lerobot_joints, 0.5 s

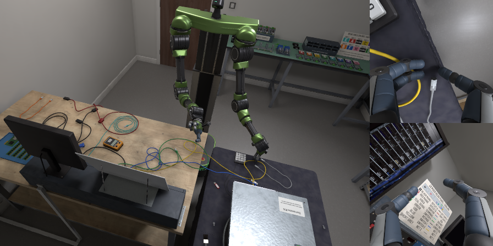R joints -30 16 96 -20 -35 45, 721 52 1229, 91 1 42, -37 -48 80, 63, tips 0 -36 146, 12 32 147, -12 57 146. L joints 35 17 63 -39 -98 -66, 401 541 782, -5 3 -100, -86 51 5, 24, tips 0 21 129, 12 -20 130, -12 -20 130. Torso joints 704. Base. Camera 1524 115 2107, -70 -11 -70, -24 97 8
{"right_j1.pos": -29.9, "right_j2.pos": 16.4, "right_j3.pos": 95.7, "right_j4.pos": -19.7, "right_j5.pos": -34.6, "right_j6.pos": 44.8, "right_grip.pos": 50, "right_thumb_x.pos": 0.0, "right_thumb_y.pos": -35.9, "right_thumb_z.pos": 145.5, "right_index_x.pos": 11.5, "right_index_y.pos": 31.6, "right_index_z.pos": 146.8, "right_middle_x.pos": -11.5, "right_middle_y.pos": 57.3, "right_middle_z.pos": 146.5, "left_j1.pos": 35.4, "left_j2.pos": 17.4, "left_j3.pos": 62.6, "left_j4.pos": -39.2, "left_j5.pos": -98.3, "left_j6.pos": -65.6, "left_grip.pos": 19, "left_thumb_x.pos": 0.0, "left_thumb_y.pos": 20.9, "left_thumb_z.pos": 129.3, "left_index_x.pos": 11.5, "left_index_y.pos": -20.1, "left_index_z.pos": 130.3, "left_middle_x.pos": -11.5, "left_middle_y.pos": -19.6, "left_middle_z.pos": 130.3, "t1.pos": 704.1, "forward.pos": 0.0, "left.pos": 0.0, "turn_left.pos": 0.0}

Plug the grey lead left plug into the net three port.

{"right_j1.pos": -30.0, "right_j2.pos": 16.4, "right_j3.pos": 95.7, "right_j4.pos": -19.8, "right_j5.pos": -34.6, "right_j6.pos": 44.8, "right_grip.pos": 50, "right_thumb_x.pos": 0.0, "right_thumb_y.pos": -36.2, "right_thumb_z.pos": 145.7, "right_index_x.pos": 11.5, "right_index_y.pos": 31.9, "right_index_z.pos": 147.0, "right_middle_x.pos": -11.5, "right_middle_y.pos": 57.4, "right_middle_z.pos": 146.4, "left_j1.pos": 37.2, "left_j2.pos": 21.1, "left_j3.pos": 58.9, "left_j4.pos": -39.5, "left_j5.pos": -97.2, "left_j6.pos": -67.0, "left_grip.pos": 19, "left_thumb_x.pos": 0.0, "left_thumb_y.pos": 20.6, "left_thumb_z.pos": 129.3, "left_index_x.pos": 11.5, "left_index_y.pos": -19.6, "left_index_z.pos": 129.9, "left_middle_x.pos": -11.5, "left_middle_y.pos": -19.5, "left_middle_z.pos": 130.2, "t1.pos": 704.1, "forward.pos": 0.1, "left.pos": 0.0, "turn_left.pos": 0.0}
